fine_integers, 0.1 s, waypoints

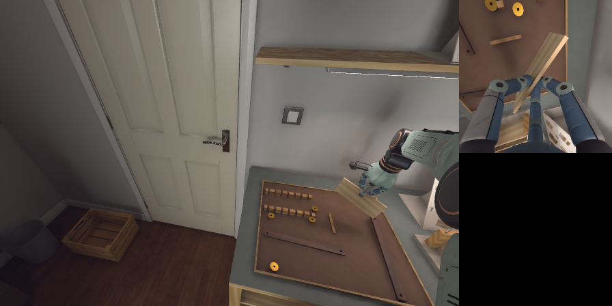R 630 -169 1030, 16 3 -99, 75 -65 10, 3, tips 0 -14 147, 5 3 146, -6 3 146. Base. Camera 55 229 1573, 78 18 -60, 22 -98 0
62973,-16851,103048,28090,13013,2448,259,0,-1440,14657,547,326,14605,-620,349,14582,0,0,0

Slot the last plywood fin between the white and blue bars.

59557,-23562,104463,29498,10489,1911,0,0,-552,14287,-431,-274,14003,374,-246,13992,7,10,0
